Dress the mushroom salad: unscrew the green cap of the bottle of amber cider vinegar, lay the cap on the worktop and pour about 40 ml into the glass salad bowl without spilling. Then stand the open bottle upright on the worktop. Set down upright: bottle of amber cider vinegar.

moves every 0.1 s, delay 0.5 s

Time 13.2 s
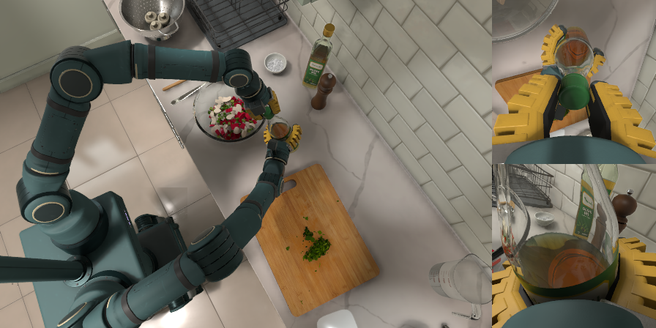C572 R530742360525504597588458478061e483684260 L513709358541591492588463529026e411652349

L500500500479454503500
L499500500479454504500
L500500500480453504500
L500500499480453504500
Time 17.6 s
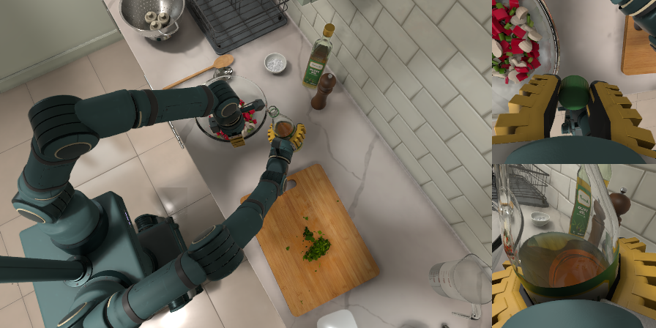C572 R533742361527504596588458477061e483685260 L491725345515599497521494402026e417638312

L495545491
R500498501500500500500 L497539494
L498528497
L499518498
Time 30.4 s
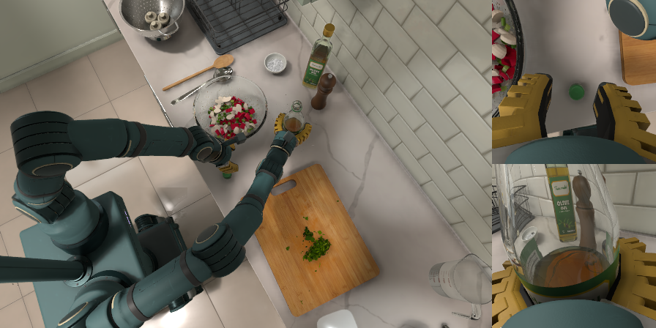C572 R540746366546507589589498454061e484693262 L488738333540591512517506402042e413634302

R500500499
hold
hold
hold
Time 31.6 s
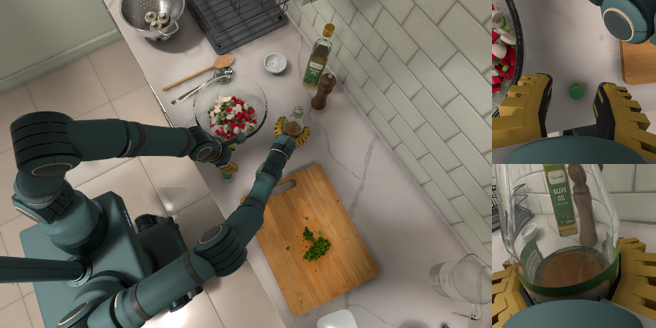C572 R540750366546506589589500454071e485697263 L487738333540591512517506402042e413634302

R496498491
R493497485
R490496479
R487494474
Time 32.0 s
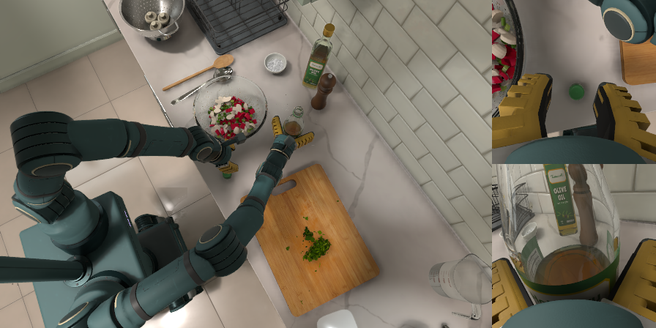C572 R539750366546506589589500454087e485697263 L487738333540591512517506402042e413634302

R485492472e500474484
R485491471
R486491474
R489491476
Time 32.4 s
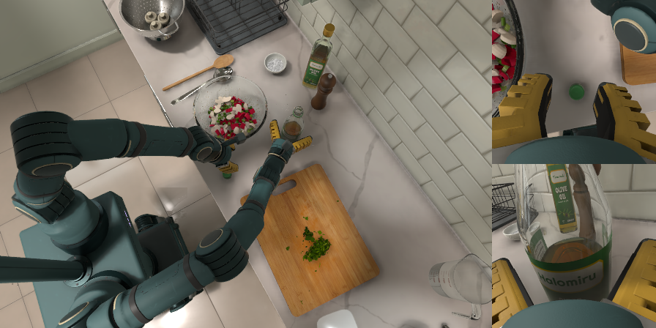C572 R537749361546506589589500454087e486694260 L487738333540591512517506402042e413634302

R491492482
R494494489
R497497494
R499499498
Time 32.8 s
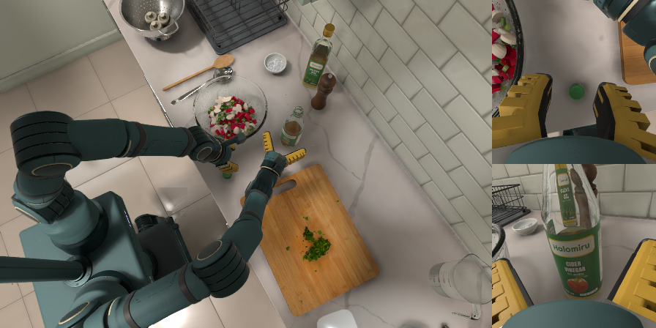C572 R531746349546506589589500454087e486683252 L487738333540591512517506402042e413634302

hold
hold
hold
R500500500
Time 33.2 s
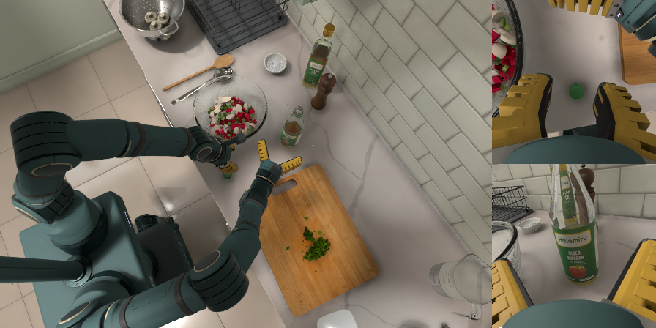C572 R527743342546506589589500454087e486676247 L487738333540591512517506402042e413634302

hold
hold
hold
hold
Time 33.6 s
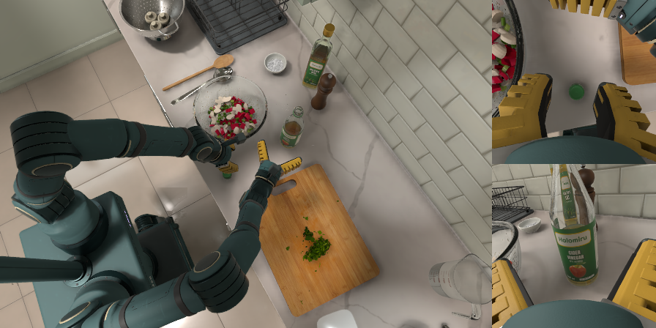C572 R527743342546506589589500454087e486676246 L487738333540591512517506402042e413634302

hold
hold
hold
hold
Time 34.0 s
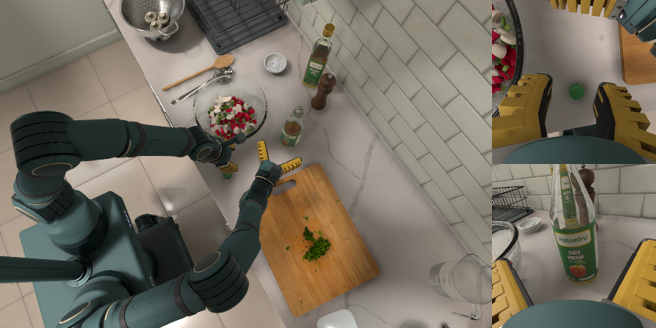C572 R527743342546506589589500454087e486676246 L487738333540591512517506402042e413634302

hold
hold
hold
hold
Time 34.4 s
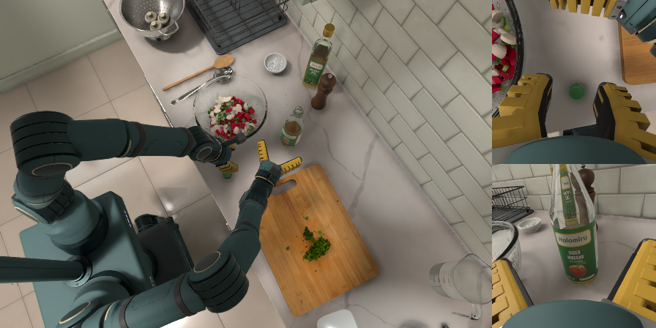C572 R527743342546506589589500454087e486676246 L487738333540591512517506402042e413634302

hold
hold
hold
hold
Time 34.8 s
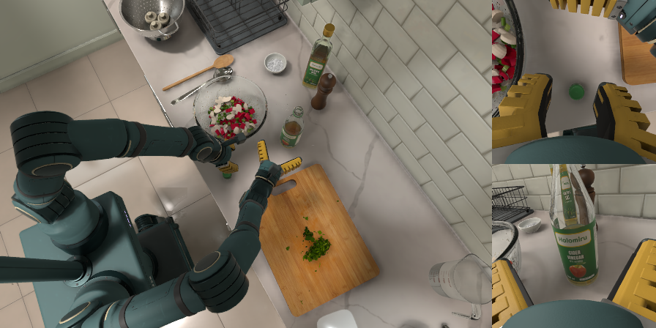C572 R527743342546506589589500454087e486676246 L487738333540591512517506402042e413634302

hold
hold
hold
hold
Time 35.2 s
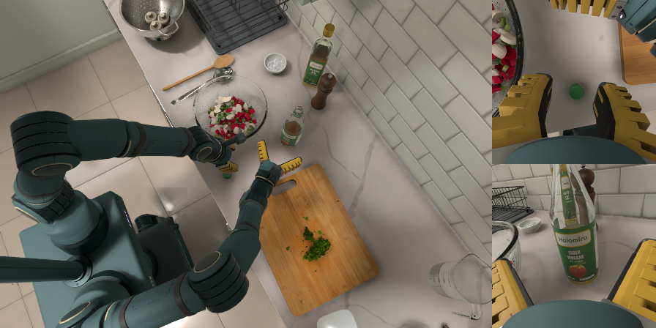C572 R527743342546506589589500454087e486676246 L487738333540591512517506402042e413634302

hold
hold
hold
hold
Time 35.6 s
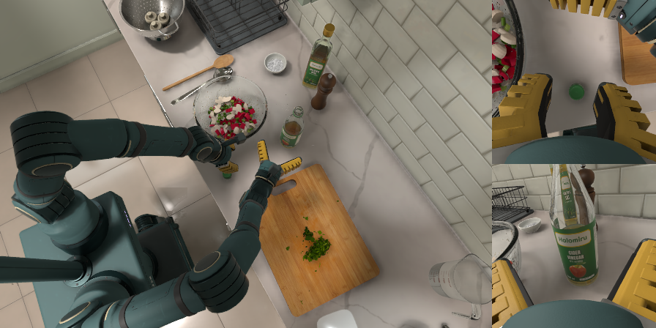C572 R527743342546506589589500454087e486676246 L487738333540591512517506402042e413634302

hold
hold
hold
hold
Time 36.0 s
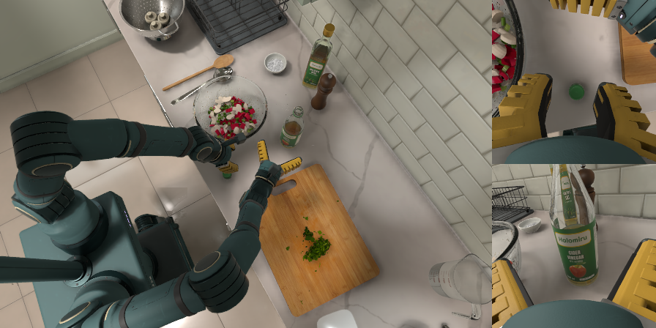C572 R527743342546506589589500454087e486676246 L487738333540591512517506402042e413634302

hold
hold
hold
hold
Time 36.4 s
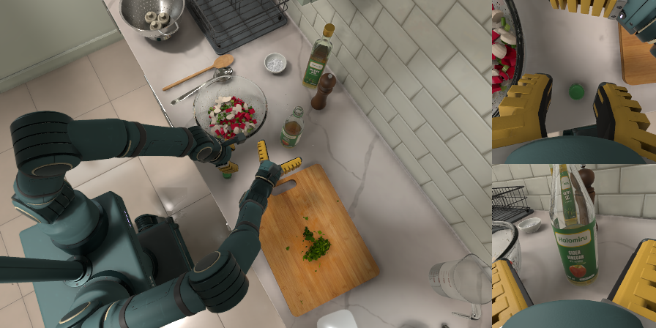C572 R527743342546506589589500454087e486676246 L487738333540591512517506402042e413634302

hold
hold
hold
hold
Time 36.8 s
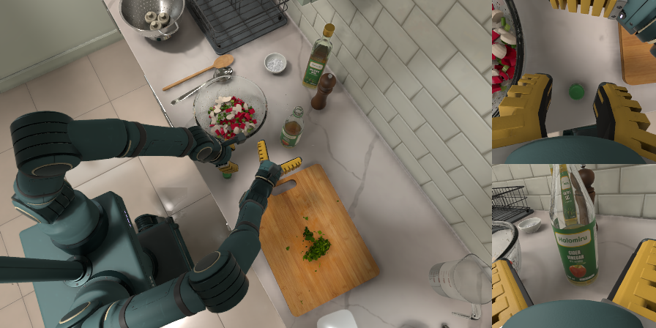C572 R527743342546506589589500454087e486676246 L487738333540591512517506402042e413634302

hold
hold
hold
hold
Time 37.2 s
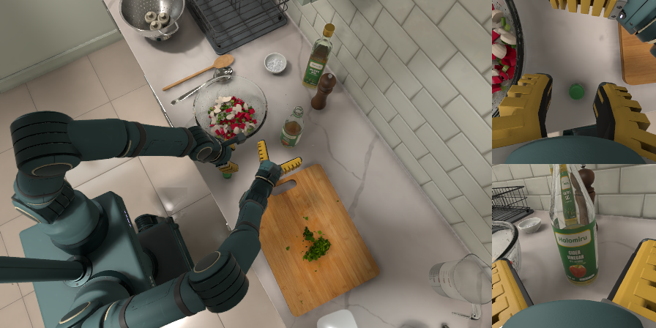C572 R527743342546506589589500454087e486676246 L487738333540591512517506402042e413634302

hold
hold
hold
hold
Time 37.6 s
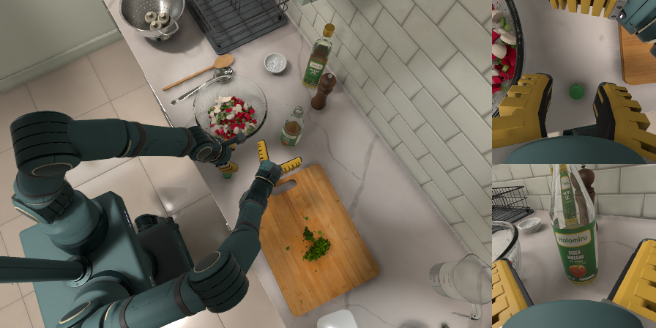C572 R527743342546506589589500454087e486676246 L487738333540591512517506402042e413634302

hold
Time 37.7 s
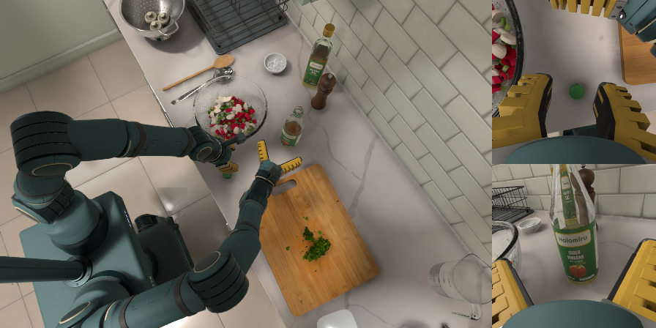C572 R527743342546506589589500454087e486676246 L487738333540591512517506402042e413634302

hold
hold
hold
hold
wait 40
done
